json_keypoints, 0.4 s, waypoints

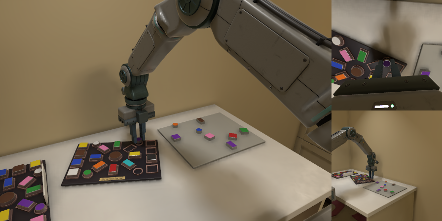R 673 102 31, -1 1 -100, 15 -99 -1, 21. Base. Camera 31 319 469, 80 -40 -45, -45 -89 -1
{"arm": {"points": [674.5, 100.5, 151.3, 670.1, 121.8, 31.5, 676.4, 81.6, 31.0]}, "base": [0.0, 0.0, 0.000]}

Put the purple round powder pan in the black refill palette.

{"arm": {"points": [674.4, 100.6, 143.1, 670.5, 119.2, 23.4, 675.9, 84.5, 23.0]}}
